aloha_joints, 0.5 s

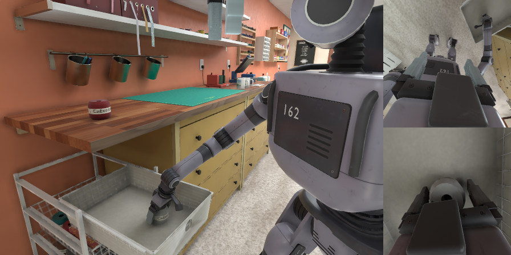R joints 28 40 -52 71 28 -62 78, 477 -402 602, 26 -27 -93, -71 -70 0, 94. L joints 158 -12 -125 46 -12 110 -129, 340 -28 1289, 0 0 -100, 0 -100 0, 94. Torso joints 336. Camera 506 429 1225, -20 -94 -28, -98 21 -1
[2.753, -0.213, -2.189, 0.809, -0.208, 1.928, -2.259, 1.00, 0.493, 0.703, -0.905, 1.231, 0.492, -1.075, 1.354, 1.00, 0.336]

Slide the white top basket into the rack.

[2.754, -0.213, -2.189, 0.810, -0.208, 1.928, -2.259, 1.00, 0.489, 0.756, -0.883, 1.353, 0.509, -1.157, 1.370, 1.00, 0.336]
